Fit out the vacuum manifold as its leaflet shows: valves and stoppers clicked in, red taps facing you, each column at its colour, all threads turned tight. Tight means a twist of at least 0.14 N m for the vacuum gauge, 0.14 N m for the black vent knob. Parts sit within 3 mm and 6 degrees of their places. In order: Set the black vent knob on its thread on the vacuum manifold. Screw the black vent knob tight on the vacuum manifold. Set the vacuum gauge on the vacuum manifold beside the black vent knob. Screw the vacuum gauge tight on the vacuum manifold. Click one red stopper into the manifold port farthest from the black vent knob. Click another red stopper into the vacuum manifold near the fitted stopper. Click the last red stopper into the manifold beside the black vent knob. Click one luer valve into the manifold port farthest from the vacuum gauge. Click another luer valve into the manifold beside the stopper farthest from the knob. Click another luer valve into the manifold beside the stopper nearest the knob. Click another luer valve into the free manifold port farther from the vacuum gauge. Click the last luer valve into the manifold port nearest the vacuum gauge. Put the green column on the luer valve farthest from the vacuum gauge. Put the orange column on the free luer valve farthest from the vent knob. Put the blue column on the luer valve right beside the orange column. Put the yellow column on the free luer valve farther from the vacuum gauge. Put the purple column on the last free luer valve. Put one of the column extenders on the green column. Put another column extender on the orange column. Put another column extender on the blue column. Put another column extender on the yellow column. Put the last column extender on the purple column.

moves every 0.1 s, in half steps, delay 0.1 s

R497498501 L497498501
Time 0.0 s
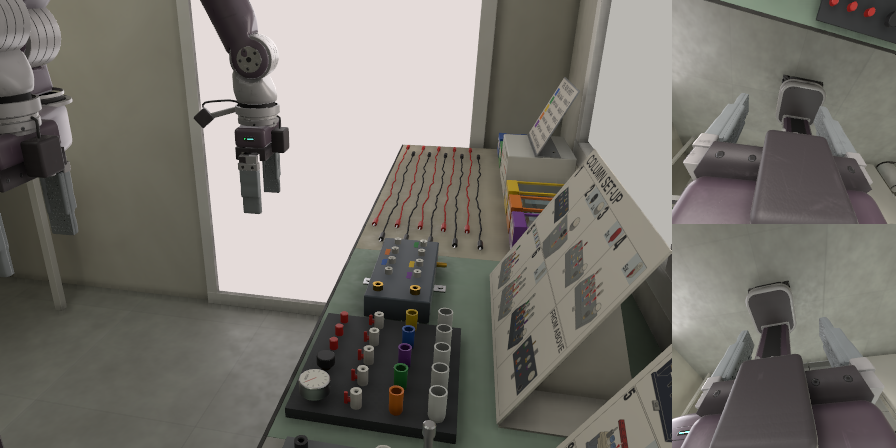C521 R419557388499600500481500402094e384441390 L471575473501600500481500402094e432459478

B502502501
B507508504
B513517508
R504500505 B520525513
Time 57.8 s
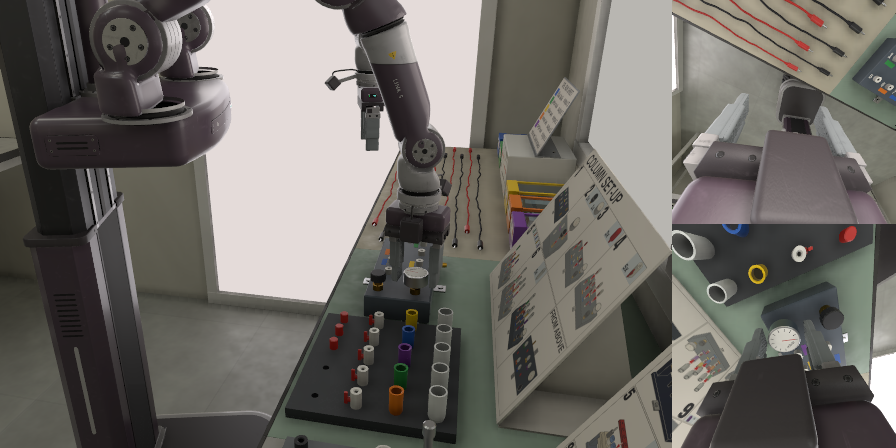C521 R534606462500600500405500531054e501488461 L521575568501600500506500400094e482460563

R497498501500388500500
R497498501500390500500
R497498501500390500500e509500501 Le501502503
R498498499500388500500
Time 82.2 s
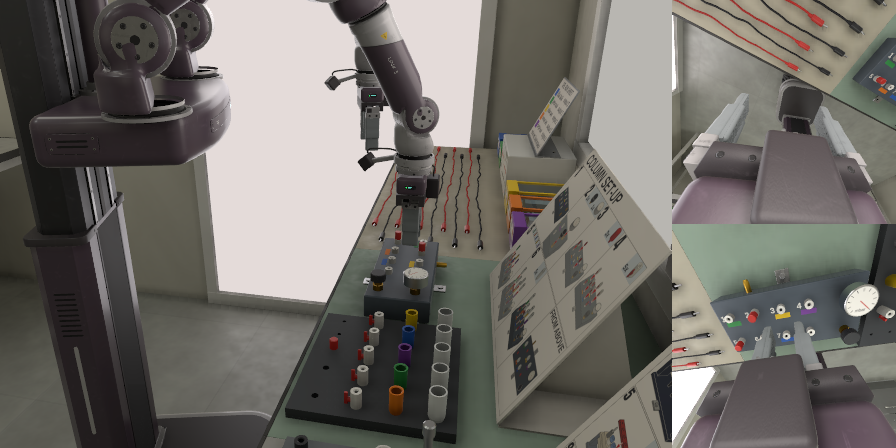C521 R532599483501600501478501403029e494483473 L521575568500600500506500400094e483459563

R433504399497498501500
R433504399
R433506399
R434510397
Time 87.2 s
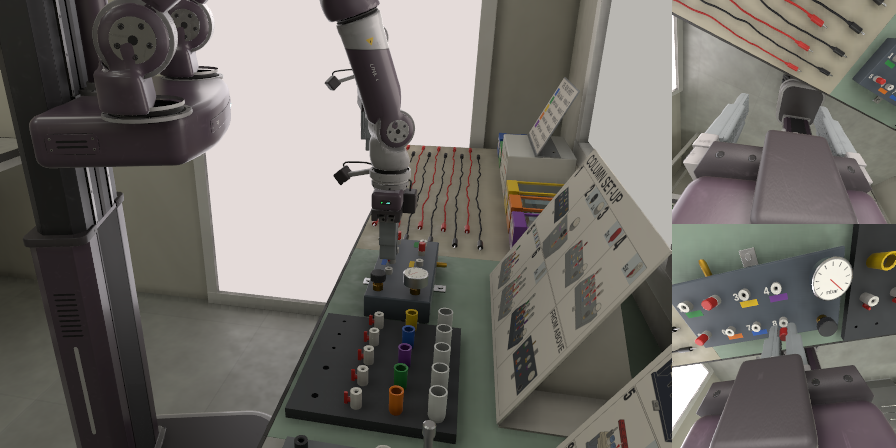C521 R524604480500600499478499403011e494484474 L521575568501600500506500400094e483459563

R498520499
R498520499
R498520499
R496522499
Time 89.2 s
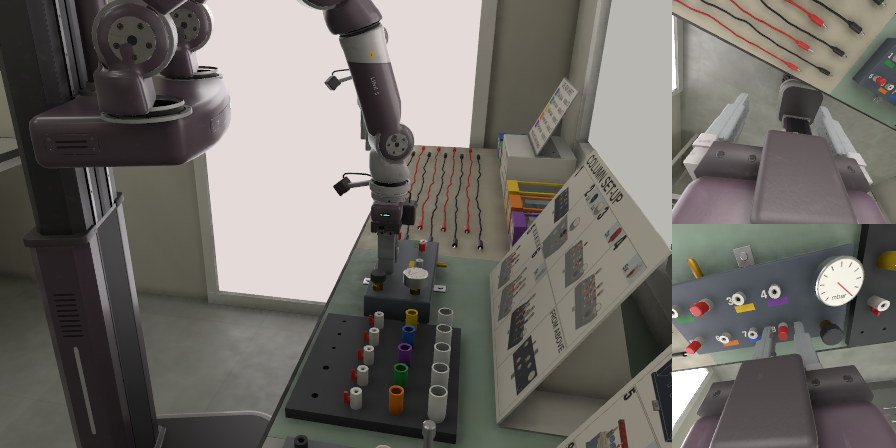C521 R524608480500600500478500403029e495488474 L521575568501600500506500400094e483459563

R497474501
R496450495
R491444463
R484456427500500500503
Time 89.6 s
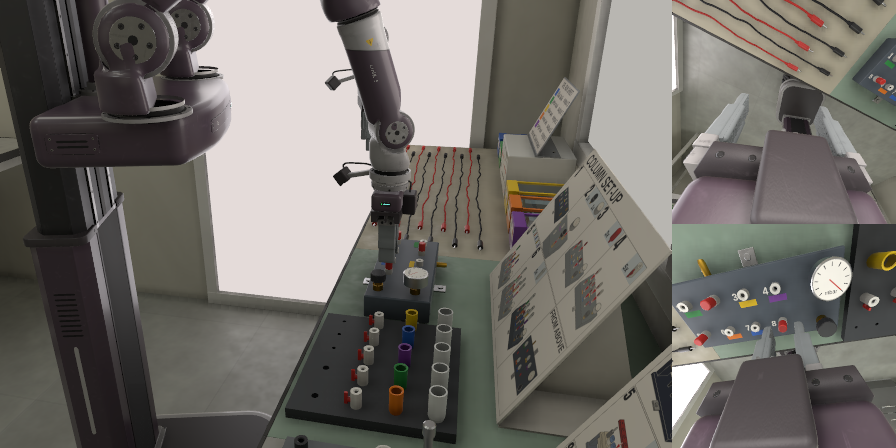C521 R523601477500600500478500403029e493481472 L521575568501600500506500400094e483459563

R482476406
R480496397
R479516399
R479532406497500501500
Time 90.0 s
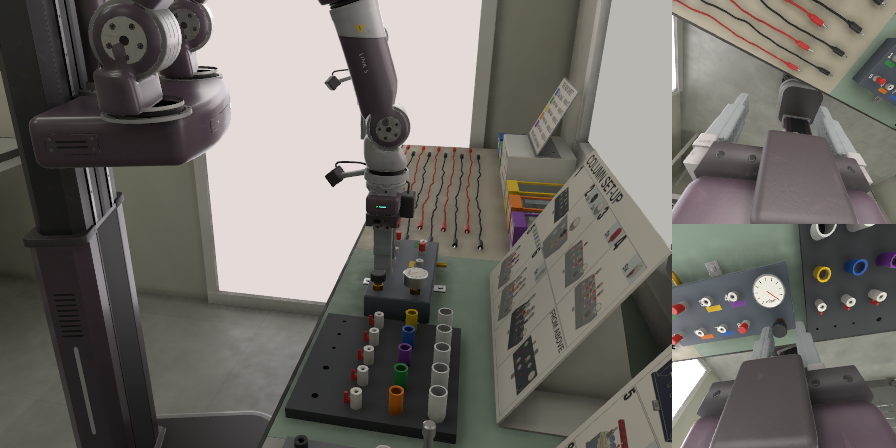C521 R520599457500600501478501403032e492478458 L521575568501600500506500400094e483459563

R483540428
R489540452
R494526477
R496508492
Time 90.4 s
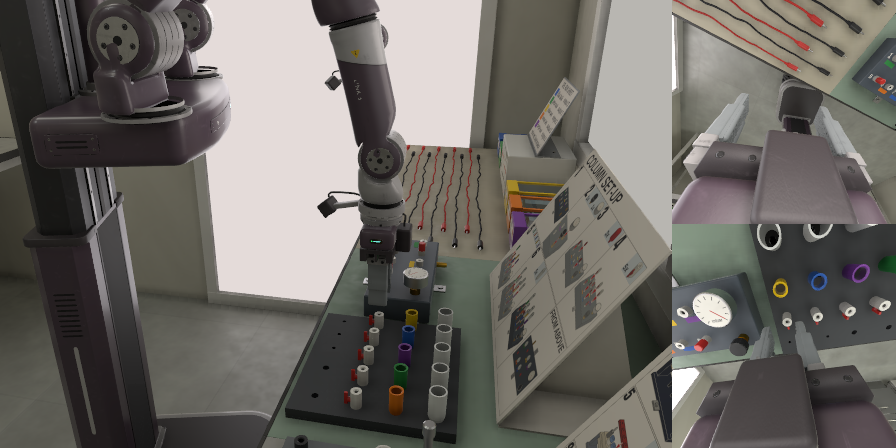C521 R518606446500600501478500403032e493484451 L521575568501600500506500400094e483459563

hold
R497498501
hold
hold
R498526499
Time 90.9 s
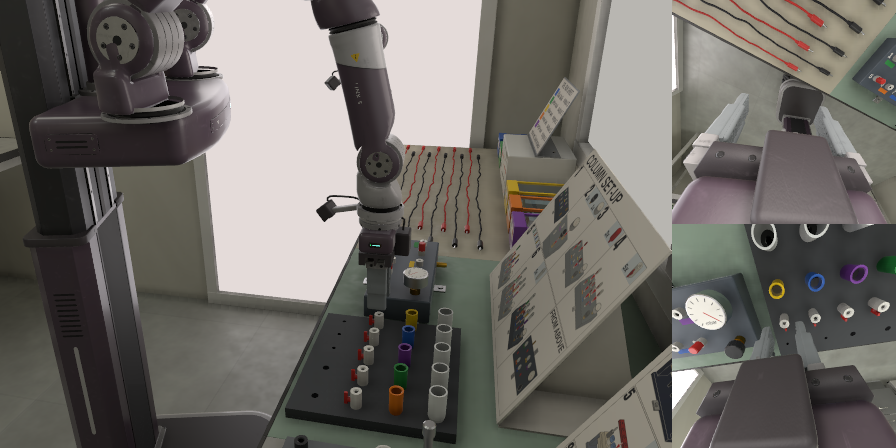C521 R517607446500600500478500402032e493485450 L521575568501600500506500400094e483459563

R498552499
R498552499
R498532499
R498514499
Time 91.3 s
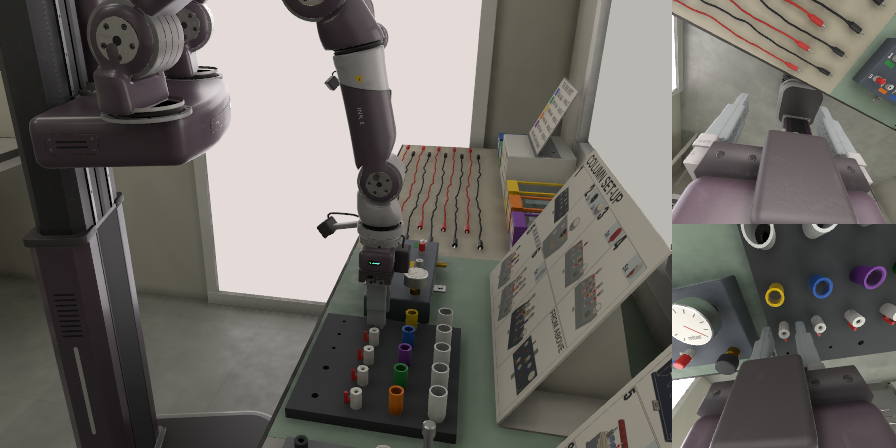C521 R518616446500600500478500403032e496493450 L522575568501600500506500400094e483459563

hold
hold
R499498502500498500468
R499498502
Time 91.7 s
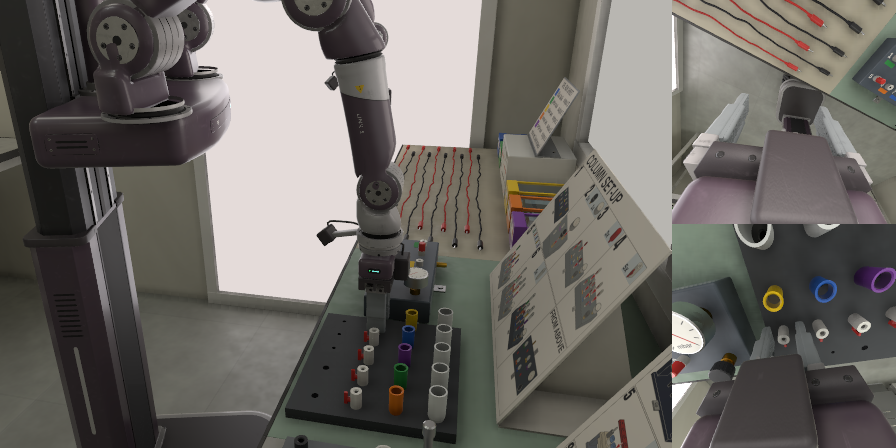C521 R517617446500600500478500402031e496494449 L521575568501600500506500400094e483459563

R497498501500500500500
hold
hold
hold
R500462500
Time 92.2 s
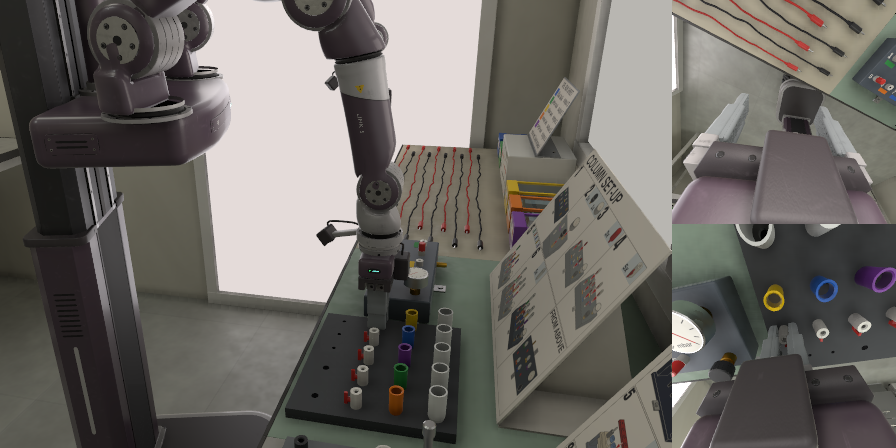C521 R517617446500600500478500402014e496494450 L521575568501600500506500400094e483459563

R502428504
R511416529
R521424558
R533442580
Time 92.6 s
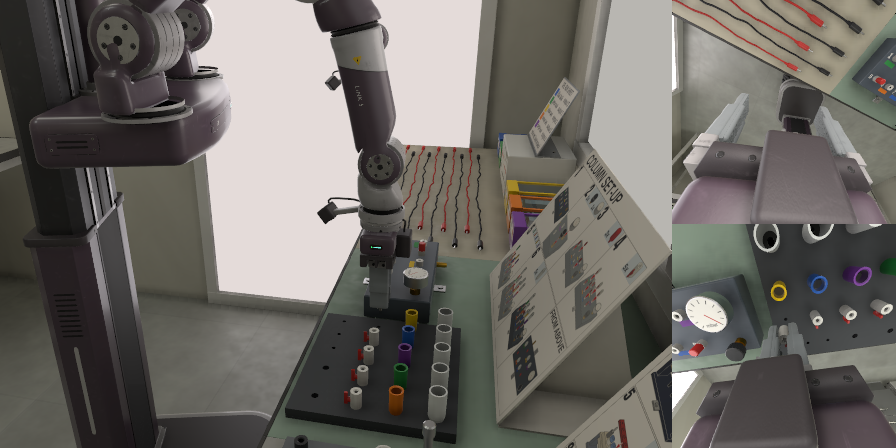C521 R518606448500600500478500402014e493484452 L521575568501600500506500400094e483459563

R538458593
R539476599
R540486602
R540494602
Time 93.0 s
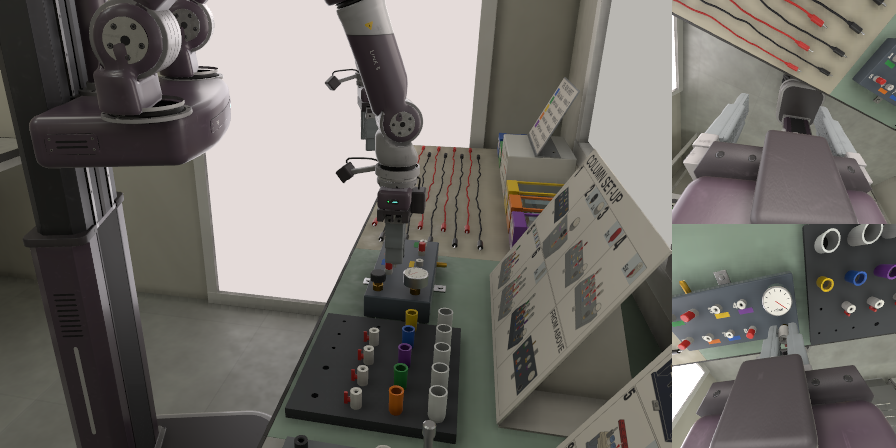C521 R526596466500600499478499402014e493478464 L522575568500600500506500400094e483459563

R540498602
R540504602
R540510602
R539516599
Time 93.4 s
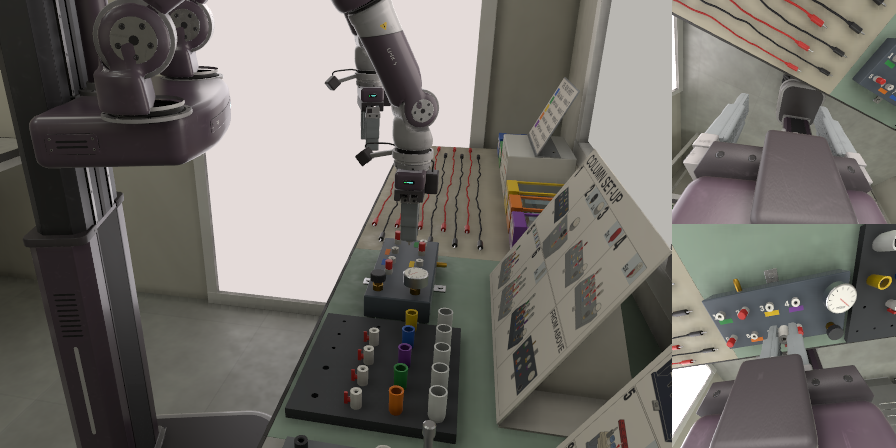C521 R536596489499600499478499402014e496485480 L521575568501600500506500400094e483459563

R539518596
R532520582
R522518561
R509510533
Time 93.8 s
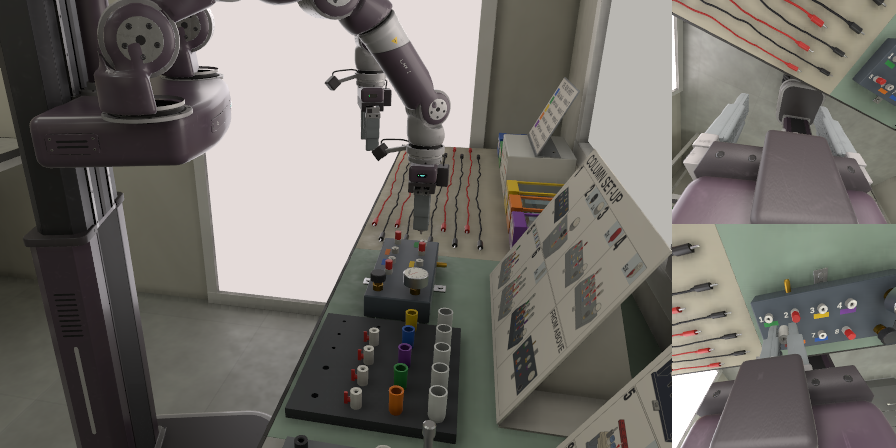C521 R543600506499600499478499402014e498493488 L521575568501600500506500400094e483459563

R502502511
hold
hold
hold
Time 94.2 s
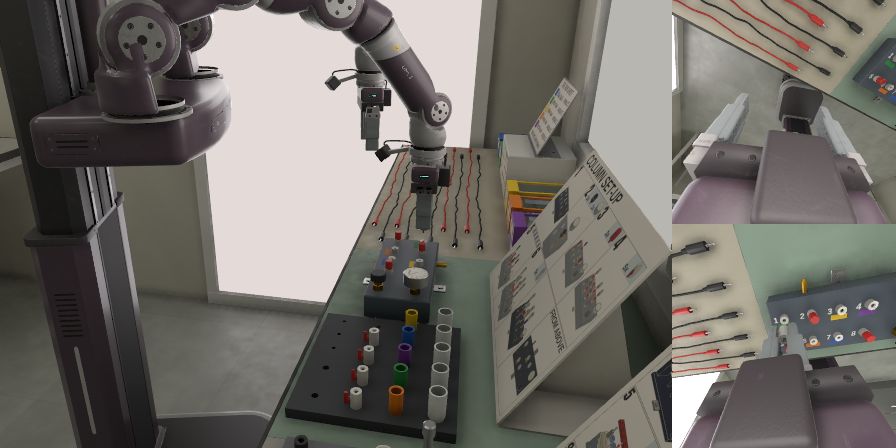C521 R544601510500600499478499402014e498496490 L521575568501600500506500400094e483459563

R499510497
R499520497503500499500
R499522497
R498518499
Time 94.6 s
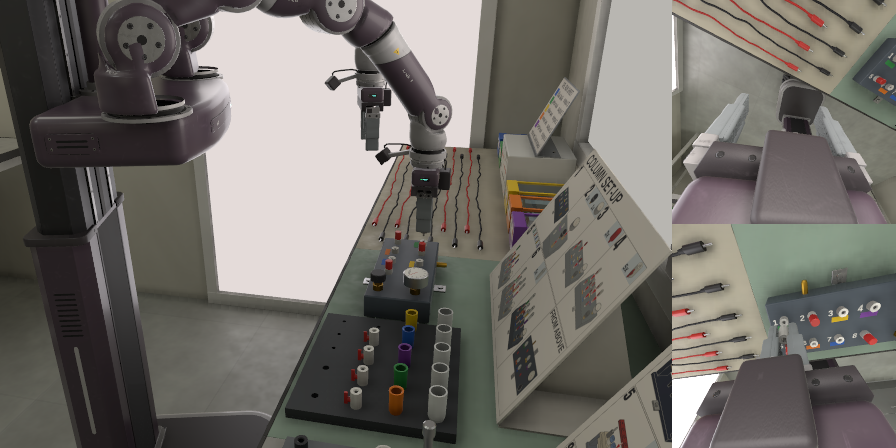C521 R544604510500600500478500402014e499498490 L521575568501600500506500400094e483459563

R498518499
R498522499
R498528499
R498532499
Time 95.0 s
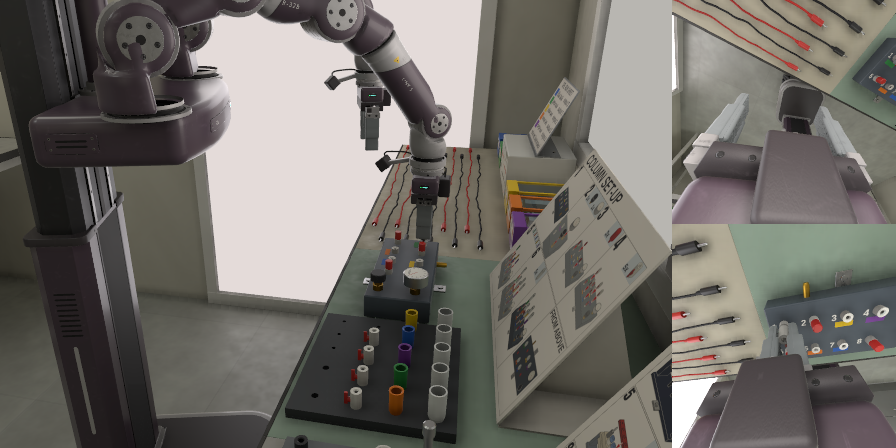C521 R545607510500600501478501402014e499502490 L521575568501600500506500400094e483459563

R498530499
R497524498
R497510498
R497496498
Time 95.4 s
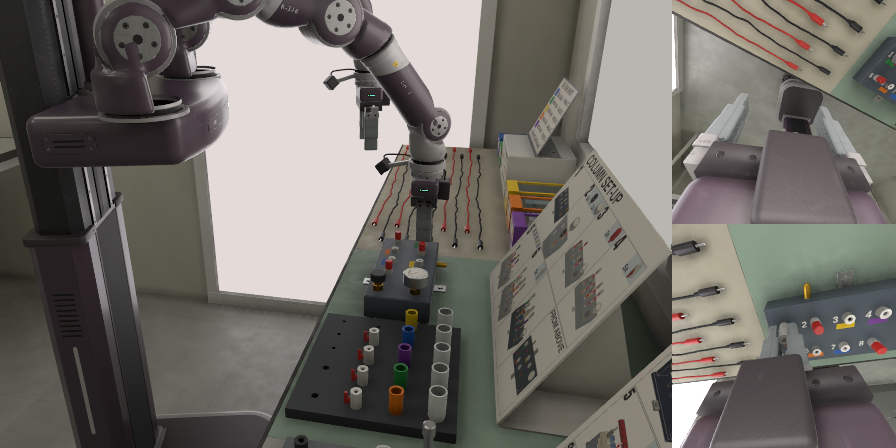C521 R545608510501600500478500402014e499503490 L521575568501600500506500400094e483460563

R497494498
hold
hold
hold
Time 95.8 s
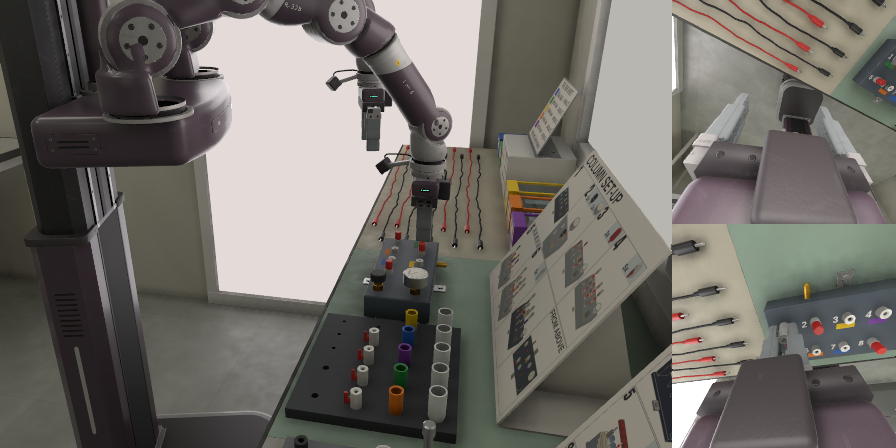C521 R545608510500600501478501402014e499502490 L522575568500600500506500400094e483459563

R498494499500500500518
hold
hold
hold
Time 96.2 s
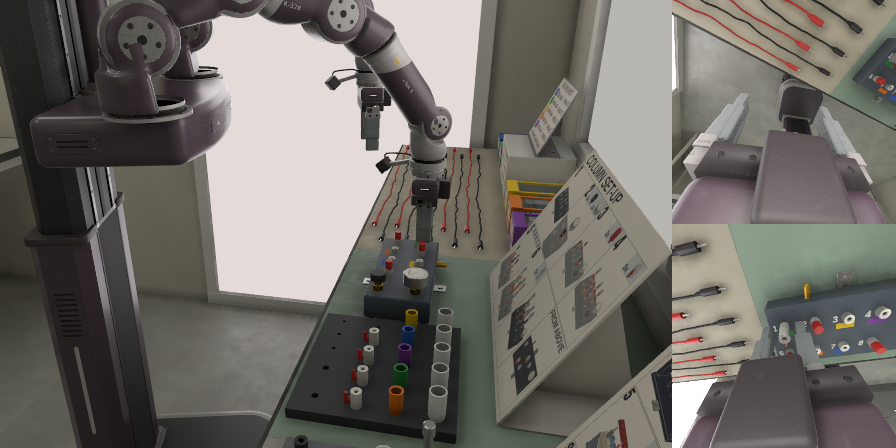C521 R545607510500600501478501402032e499501490 L521575568501600500506500400094e483459563

hold
hold
R498472499
R496450492
R484452460
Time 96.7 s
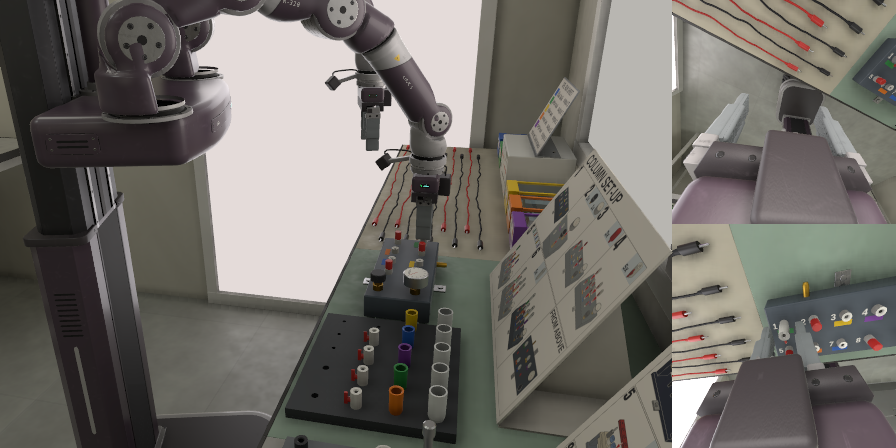C521 R545604510500600501478501402032e499500490 L522575568500600500506500400094e483459563

R467472424
R461484404
R460490398497500501500e487464445
R460494398
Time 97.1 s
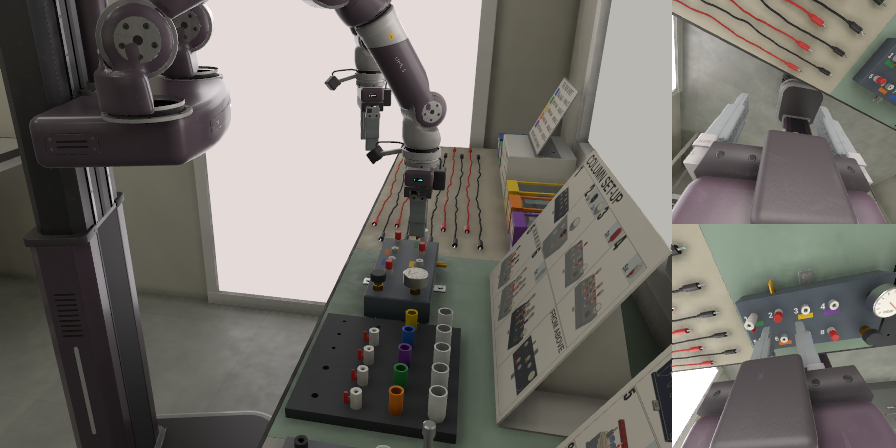C521 R538598492500600501478501402032e496486480 L521575568501600500506500400094e483459563

R459496400
R459496400
R459500400
R459502400
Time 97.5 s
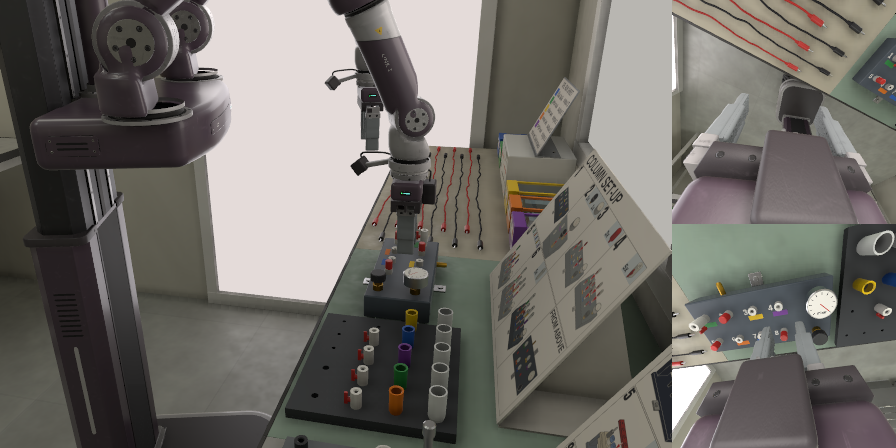C521 R530598474500600500478501402032e494482471 L521575568501600500506500400094e482459563

R459506400
R459508400
R459512400
R461520401
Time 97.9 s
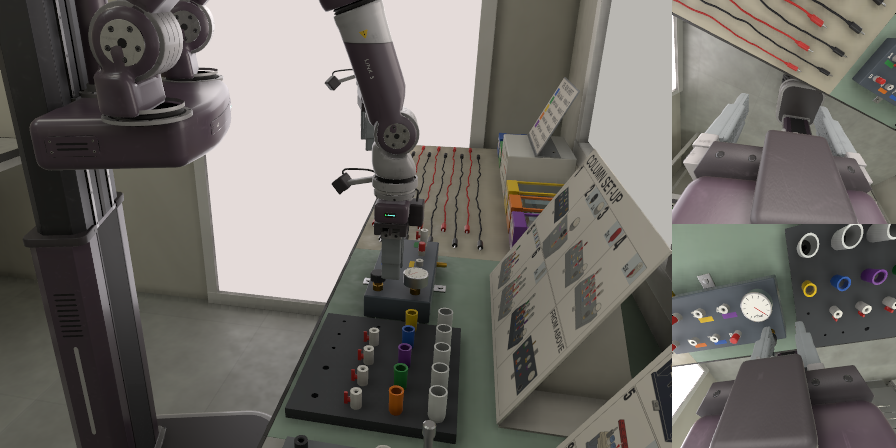C521 R522600451500600501478501402032e492480454 L521575568501600500506500400094e482460563

R462528407
R469530424
R477528445
R486518471
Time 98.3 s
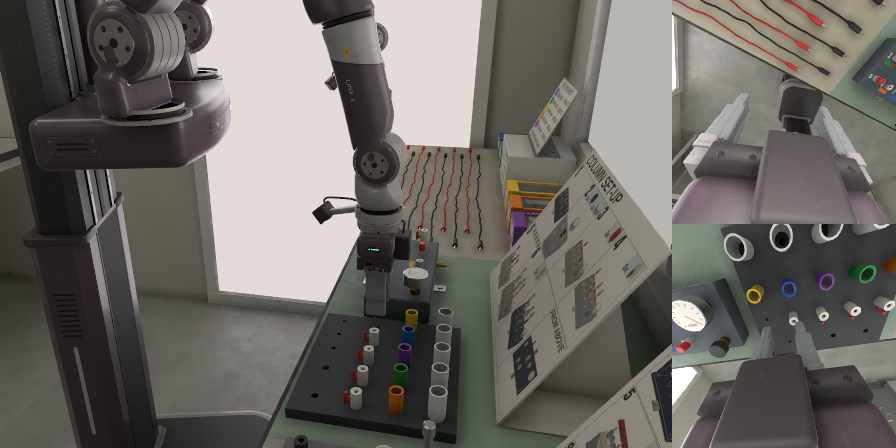C521 R515606435500600501478501402032e491484442 L521575568501600500506500400094e482460563

R492506490
hold
hold
hold
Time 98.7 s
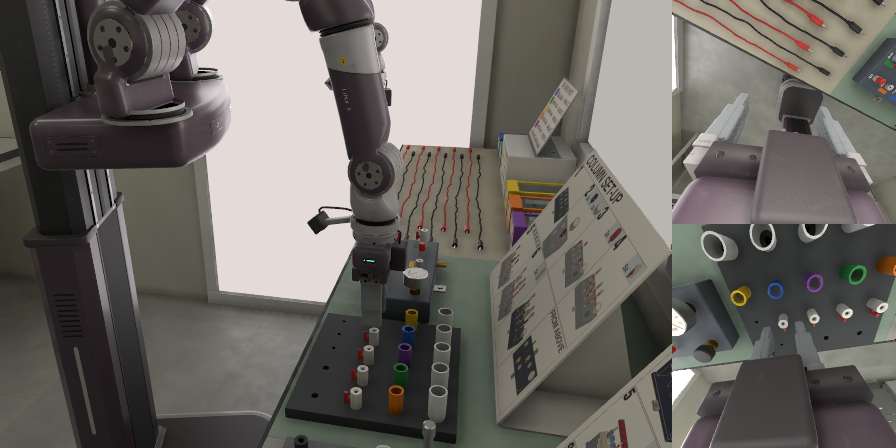C521 R515607434500600500478500402032e491485441 L521575568501600500506500400094e482460563

hold
R500526500
R499552502498502499500
R499552502
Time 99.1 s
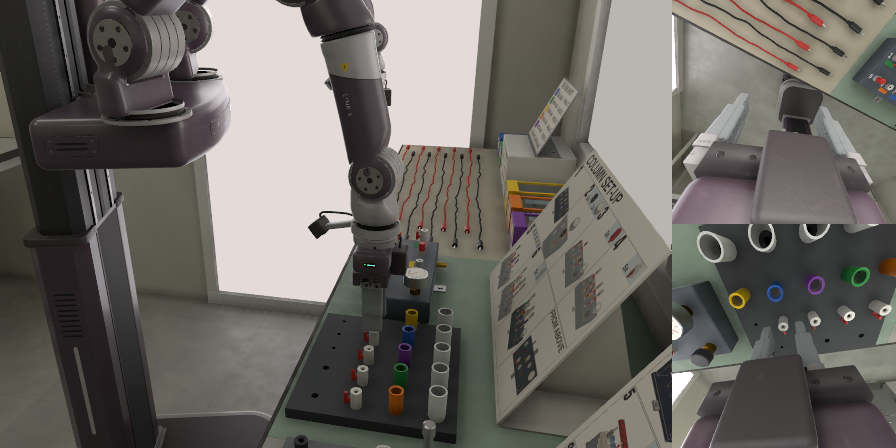C521 R515612434500600500478500402032e492490441 L521575568501600500506500400094e482460563

R499532502
R497514501
hold
hold
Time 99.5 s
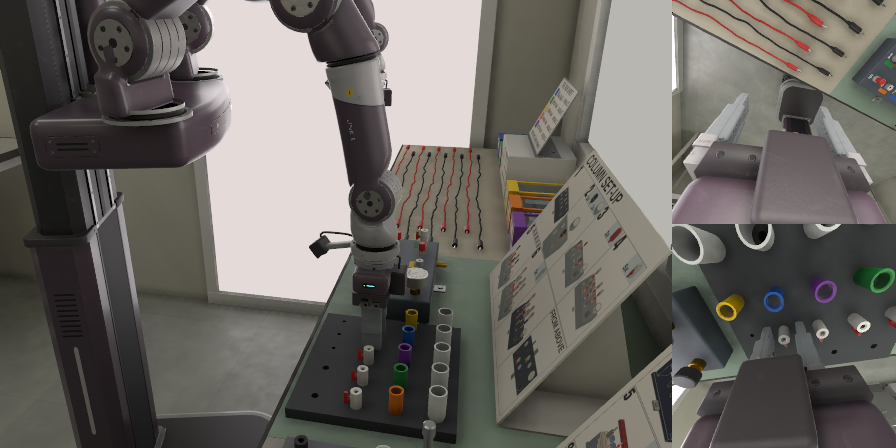C521 R515617434500600500477500403032e493494441 L521575568501600500506500400094e482460563

R499498502500500500468
hold
hold
hold
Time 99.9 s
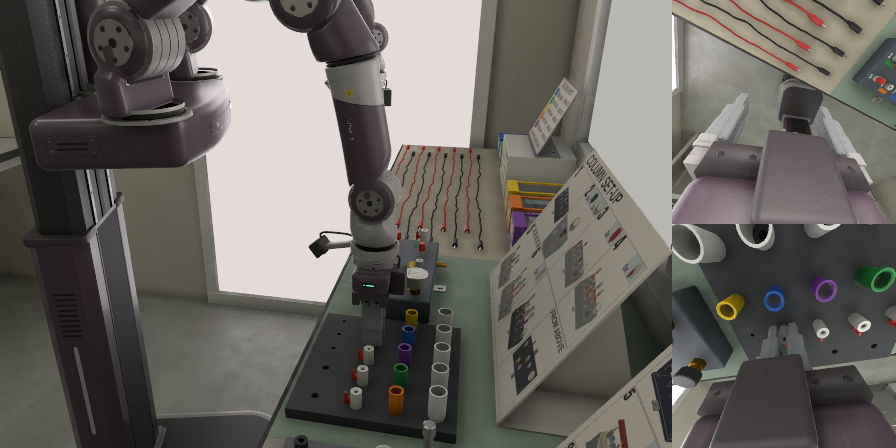C521 R515617434500600500477500403014e493494441 L521575568501600500506500400094e482460563

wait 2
R498474499
R499448504
R505428528
R511424556
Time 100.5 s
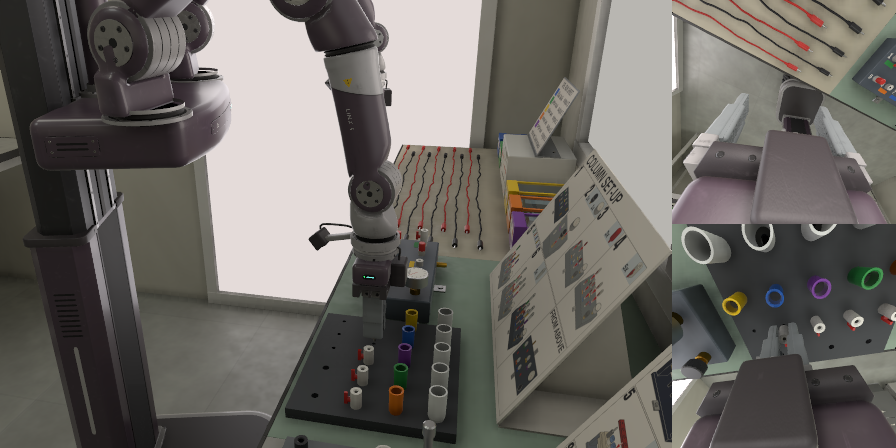C521 R515610435500600499477500403014e491486443 L521575568500600500506500400094e482460563

R517434582
R519452597
R520468606
R522478607
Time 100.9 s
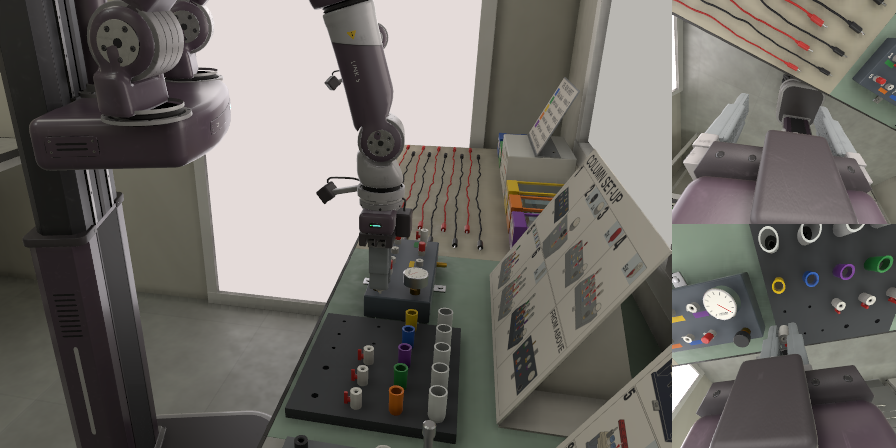C521 R519598452500600498477499403014e490477457 L521575568500600500506500400094e482460563

R522488607
R521496608
R521502608
R523506609
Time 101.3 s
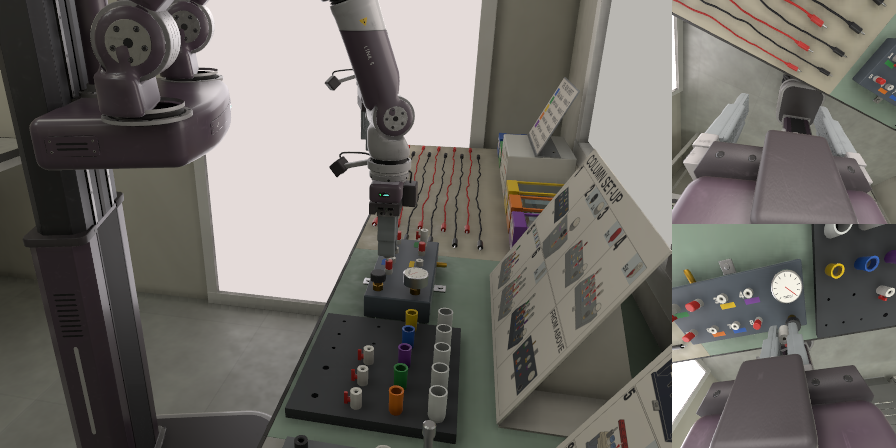C521 R523596474500600498477498403014e491478472 L521575568501600500506500400094e482460563

R523512609
R519516604503500499500
R515518588
R511516566
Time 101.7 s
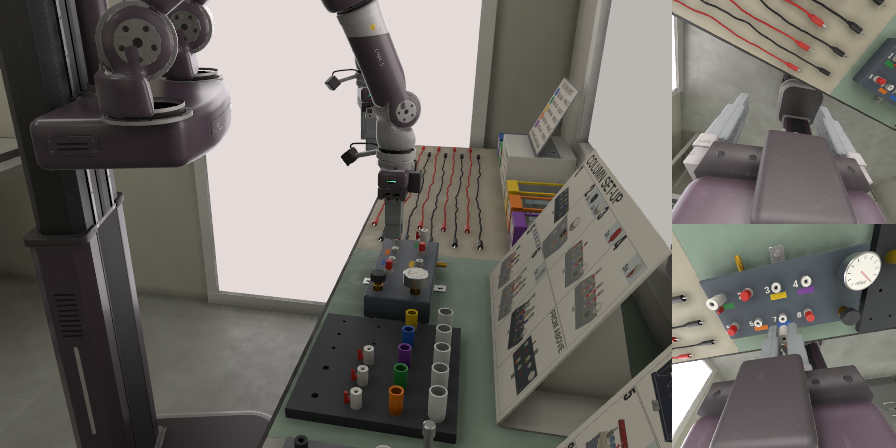C521 R528599495500600498477498403014e493484484 L521575568501600500506500400094e482460563

R505510535503500499500
hold
hold
hold
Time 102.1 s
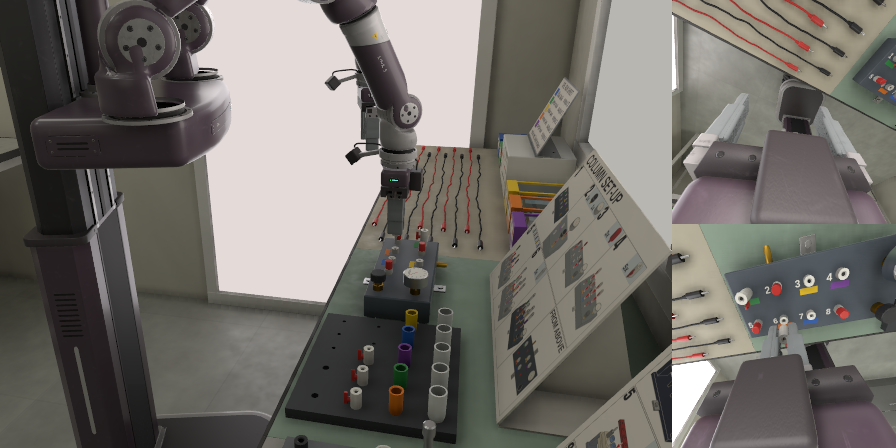C521 R529600502500600499477499403014e493486487 L521575568501600500506500400094e482459563

R498512499
R497526501
R497528501
R498520499
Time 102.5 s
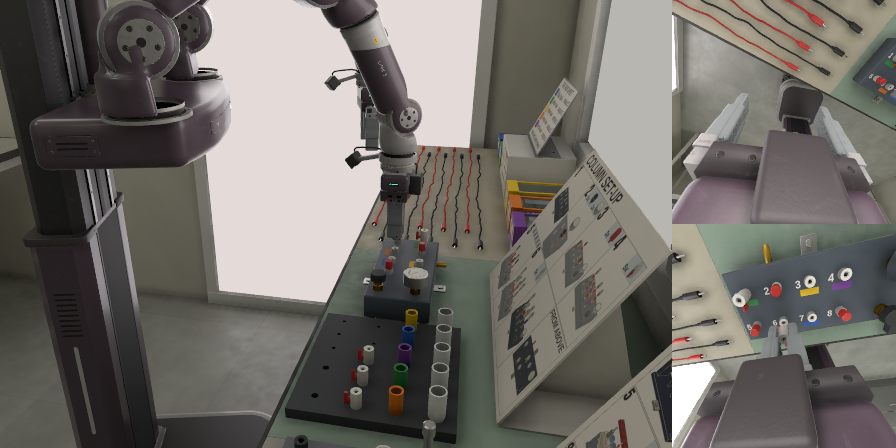C521 R529604502500600499477499403014e494490487 L521575568501600500506500400094e482460563

R498518499
R498522499
R498528499
R498534499
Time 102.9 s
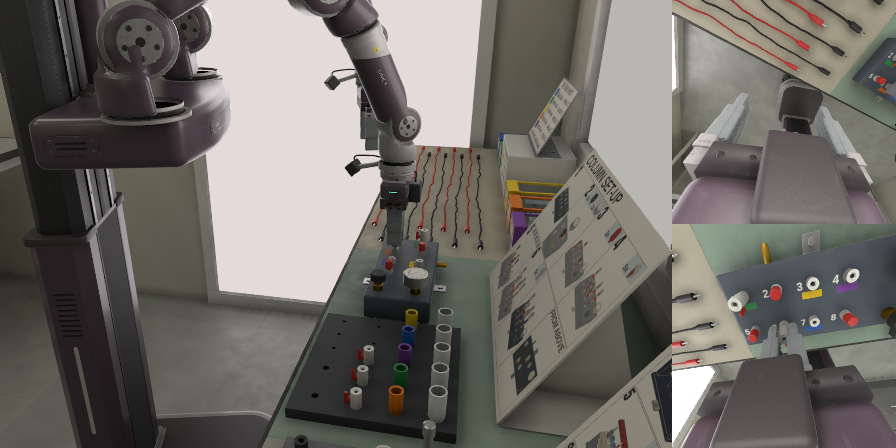C521 R529606502500600499477499403014e494492488 L521575568501600500506500400094e482459563

R497532498
R497522498
R497510498
R497496498
